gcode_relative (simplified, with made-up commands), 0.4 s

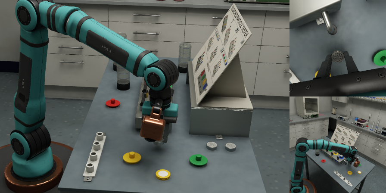R 720 10 43, 0 0 -100, 90 43 0, 34. Base. Camera 1331 -956 753, -51 74 -44, 81 58 2

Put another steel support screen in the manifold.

G91 G1 X-26.3 Y43.6 Z61.3 A-0.1 B-0.1 C13.0 S24.6
